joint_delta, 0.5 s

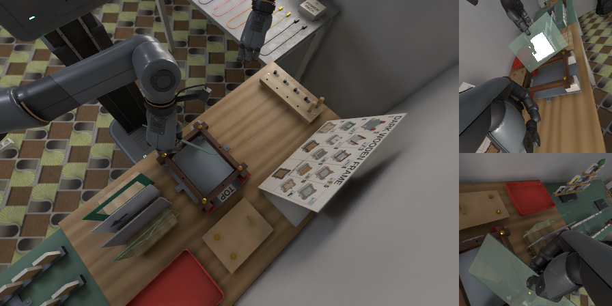R joints 71 29 -64 95 62 -110 135, 567 7 261, -15 26 -95, 45 -84 -30, 0, tips 16 41 123, 24 54 124, 6 53 124, -13 42 57. L joints -2 85 -1 116 107 -60 -40, 479 348 246, -1 0 -100, -51 86 0, 0, tips 15 -42 106, 24 -51 108, 6 -44 69, -13 -41 62. Torso joints 760. Base. Camera 817 -63 805, -22 26 -94, 68 74 4

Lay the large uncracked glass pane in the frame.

R537426444313535600543500t503522490i499489495m500489494r500500500 L498501501502500501501500t502500500i500501500m500500500 B500500500
